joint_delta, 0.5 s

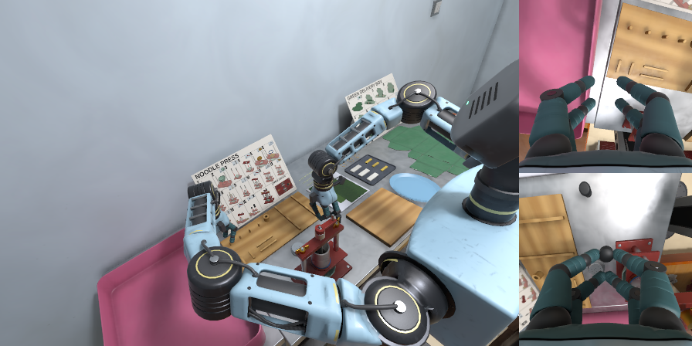R joints 112 13 -117 98 -69 67 80, 425 -5 159, -1 0 -100, -100 9 1, 15, tips 19 -14 131, 19 17 131, -19 5 130, -19 -6 130. L joints 104 47 -114 73 -77 80 -57, 564 330 175, 0 0 -100, 18 -98 0, 28, tips 18 22 131, 19 -22 131, -19 -23 131, -19 23 131. Torso joints 692. Base. Camera 11 429 832, 70 -37 -61, -57 -80 -17

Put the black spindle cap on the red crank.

R603453600456626613573485t500512495i500481492m500483491r500517491 L500499500499500500500501t500500500i500500500m500500500r500500500 B500500500
